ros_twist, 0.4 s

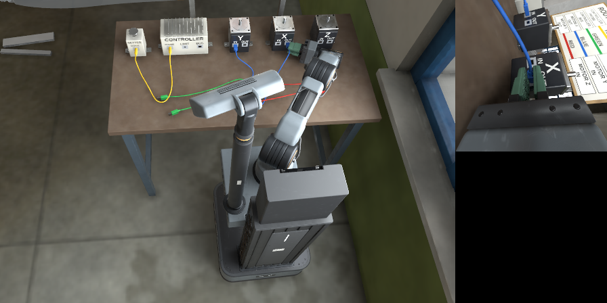R 585 -154 901, 42 91 -1, 2 0 100, 12. Base. Camera -526 281 2163, 45 -7 -89, -11 -99 3

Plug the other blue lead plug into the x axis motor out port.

twist: {linear: {x: -0.015, y: -0.003, z: 0.000}, angular: {x: 0.00, y: 0.00, z: 0.00}}
gripper: {position: 0.027}
cmd_vel: {linear: {x: 0.000, y: 0.000}, angular: {z: 0.000}}
